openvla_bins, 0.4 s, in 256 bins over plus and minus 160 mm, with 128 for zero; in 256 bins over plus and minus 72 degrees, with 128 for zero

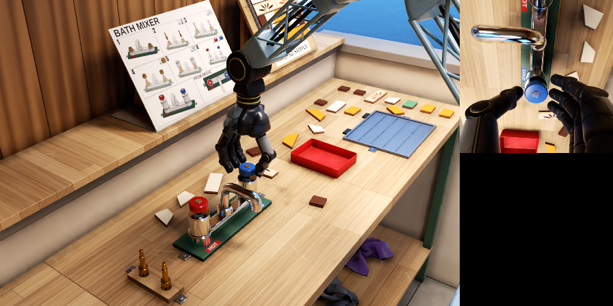R 46 31 1340, 0 87 50, -80 -30 52, 50, tips 0 -38 176, 30 35 178, 0 35 178, -30 35 178. Camera 820, -2 -87 -49

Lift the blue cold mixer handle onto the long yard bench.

128 130 129 128 128 128 48 128 129 128 128 126 128 128 126 128 128 126 128
